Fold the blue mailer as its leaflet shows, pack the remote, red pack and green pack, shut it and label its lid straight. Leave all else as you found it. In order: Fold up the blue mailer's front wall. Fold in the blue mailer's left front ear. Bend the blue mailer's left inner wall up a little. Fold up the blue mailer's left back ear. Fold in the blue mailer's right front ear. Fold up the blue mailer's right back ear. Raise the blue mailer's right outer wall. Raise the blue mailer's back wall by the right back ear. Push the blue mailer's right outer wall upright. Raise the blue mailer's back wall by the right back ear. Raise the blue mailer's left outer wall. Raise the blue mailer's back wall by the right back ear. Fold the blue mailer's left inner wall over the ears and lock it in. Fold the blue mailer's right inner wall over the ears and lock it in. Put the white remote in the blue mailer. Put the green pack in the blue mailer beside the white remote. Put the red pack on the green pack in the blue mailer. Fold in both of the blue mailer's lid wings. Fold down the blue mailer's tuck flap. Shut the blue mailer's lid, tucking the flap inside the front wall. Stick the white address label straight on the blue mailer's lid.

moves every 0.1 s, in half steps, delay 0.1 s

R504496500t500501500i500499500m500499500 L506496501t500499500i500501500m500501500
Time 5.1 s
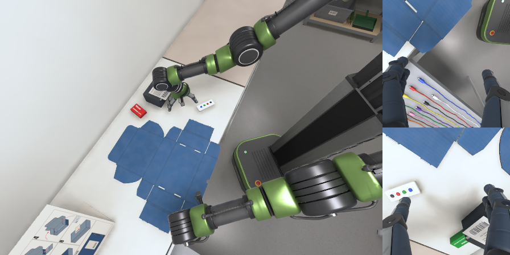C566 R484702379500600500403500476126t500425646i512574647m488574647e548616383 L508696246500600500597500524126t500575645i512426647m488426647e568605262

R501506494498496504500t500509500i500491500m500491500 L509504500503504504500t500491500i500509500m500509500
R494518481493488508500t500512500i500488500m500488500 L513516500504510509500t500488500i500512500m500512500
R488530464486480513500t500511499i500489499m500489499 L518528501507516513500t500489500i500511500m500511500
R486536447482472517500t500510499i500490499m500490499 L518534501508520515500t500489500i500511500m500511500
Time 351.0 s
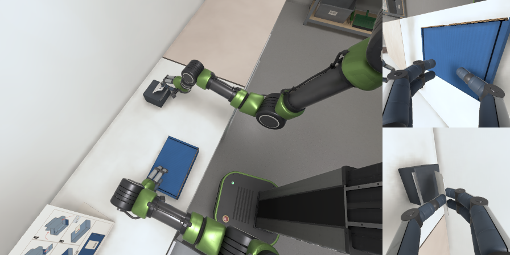C566 R463682396422547541458412522000t500493644i512505646m488506646e572643331 L464692284535572560467569436037t500527645i512473647m488473646e529639226

R510476380501500498500
R514486369
R516492361499498497500
R519496360
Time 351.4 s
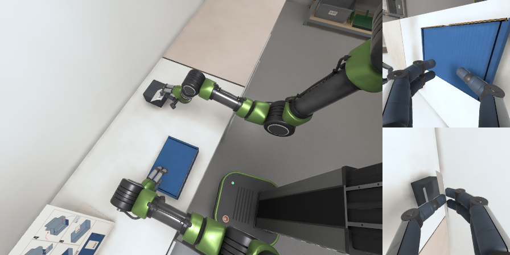C566 R465679375422548541457412522000t500493644i512505646m488506646e580645323 L464692284535572560467569436037t500527645i512473647m488473646e529639226

R522500359
R523502360498498499500
R525506361
R525506361498496499500
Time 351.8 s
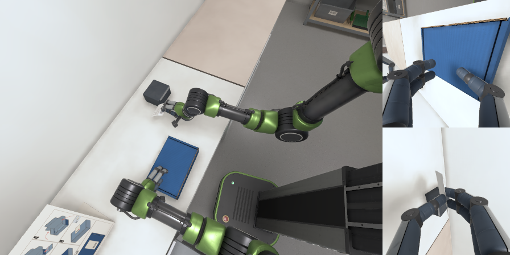C566 R467679355422549540456413522000t500493644i512505646m488506646e586646319 L464692284535572560467569436037t500527645i512473647m488473646e529639226

R527506362
R530506361499496497500
R530506361499496497500
R531508362498496499500
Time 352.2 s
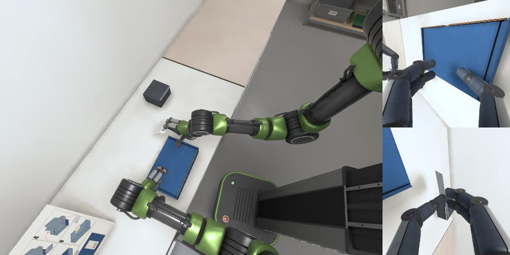C566 R471680334422550539455413522000t500493644i512505646m488506646e592647316 L464692284535572560467569436037t500527645i512473647m488473646e529639226

R532508365500494500500
R533508368
R531506380500496500500
R527504401497496501500
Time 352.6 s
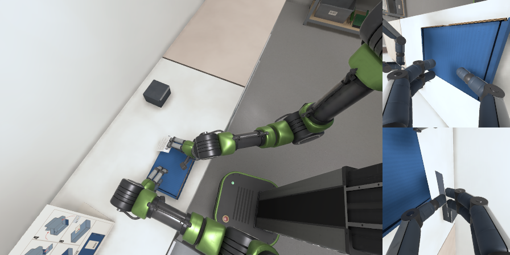C566 R476681312422550537455413520000t500493644i512505646m488506646e595647316 L464692284535572560467569436037t500527645i512473647m488473646e529639226

R518502433
hold
hold
hold
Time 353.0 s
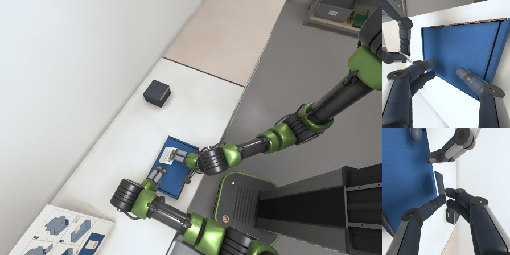C566 R478682302421550536455413521000t500493644i512505646m488506646e595647316 L464692284535572560467569436037t500527645i512473647m488473646e529639226

hold
R503508499
R504518500
R504526500
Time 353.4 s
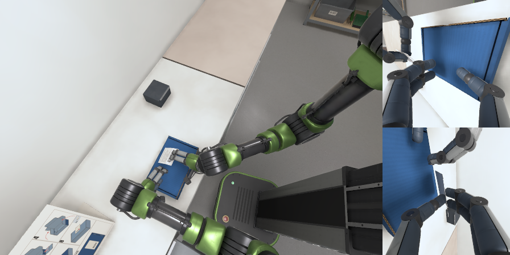C566 R479683302421550536455413521000t500493644i512505646m488506646e595647316 L464692284535572560467569436037t500527645i512473647m488473646e529639226

R504530500
R504528502
R504528500
R508524498499500497500
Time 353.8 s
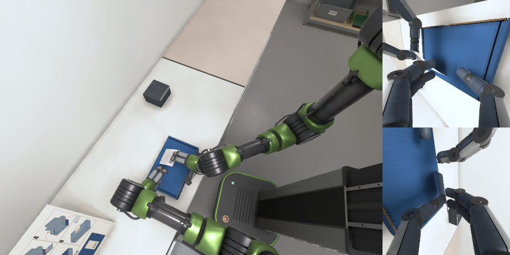C566 R479688302421550536455413521000t500493644i512505646m488506646e596647317 L464692284535572560467569436037t500527645i512473647m488473646e529639226

R512522495498500495500
R515522492496500491500
R518522492496500491500
R518522492496500491500
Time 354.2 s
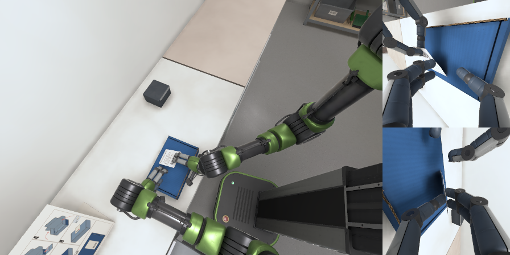C566 R480691301423553535452415522000t500493644i512505646m488506646e596647317 L464692284535572560467569436037t500527645i512473647m488473646e529639226

R517524493496500491500
R517526493494500490500
R515526494494500490500
R515526494496500491500
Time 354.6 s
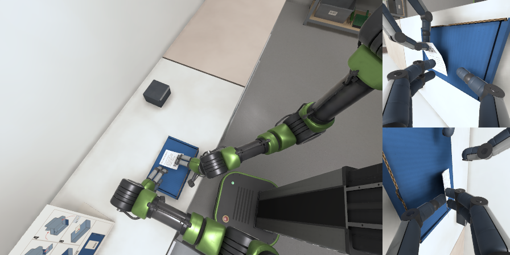C566 R483695300425558534448418524000t500493644i512505646m488506646e596647317 L464692284535572560467569436037t500527645i512473647m488473646e529639226

R512526495496500491500
R509528496496500491500
R509526496496500491500
R506520497498500492500
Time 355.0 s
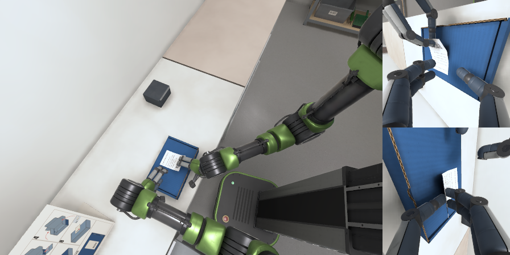C566 R485700299429562532444422526000t500493644i512505646m488506646e595647317 L464692284535572560467569436037t500527645i512473647m488473646e529639226

R505510498
hold
hold
hold
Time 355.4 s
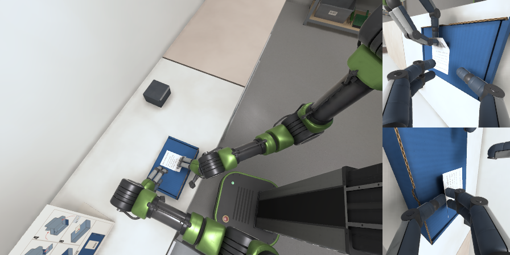C566 R485702299430564532441423526000t500493644i512505646m488506646e594647316 L464692284535572560467569436037t500527645i512473647m488473646e529639226

Rm500492496
hold
hold
R504500502
hold
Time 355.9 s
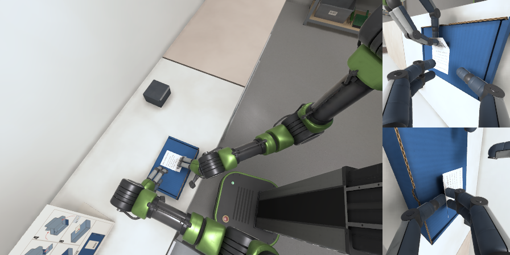C566 R485702299430564532441423526000t500493644i512505646m488506645e594647316 L464692284535572560467569436037t500527645i512473647m488473646e529639226

hold
hold
R501498498 L510504519503500499500
R501498498500502500500 L517508539505500498500
L526514562508500498500
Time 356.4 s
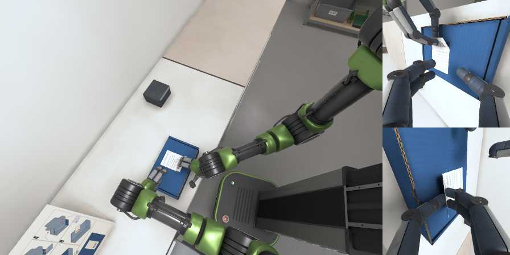C566 R485702299430564532441423526000t500493644i512505646m488506645e595647316 L464692284535572560467569436037t500527645i512473647m488473646e529639226

R501496498500504500500 L530516575510502499500
R498496499 L532518583510502499500
R498496499499504502500 L534518584510502499500
L532518579
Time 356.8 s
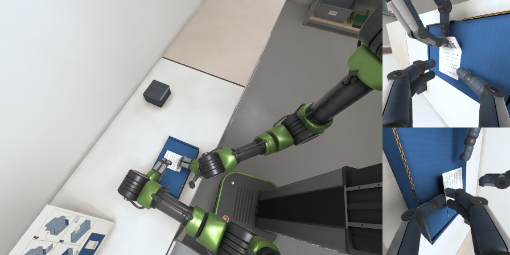C566 R485702299431564533442424527000t500493644i512505646m488506645e594647316 L469695297537568563467573440037t500527645i512473647m488473646e529639230

L529516568505500498500
L520510547
L512504525
hold
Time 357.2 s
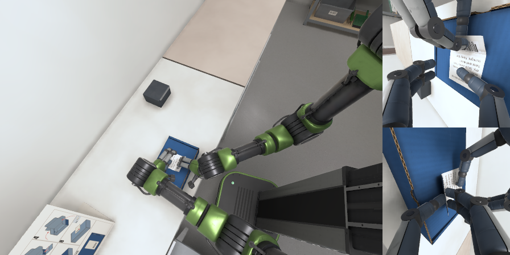C566 R485702299431564533442423528000t500493644i512505646m488506645e594647316 L472697306537566565468575442037t500527645i512473647m488473646e529638233

hold
hold
L503508499502500501500
L503518499
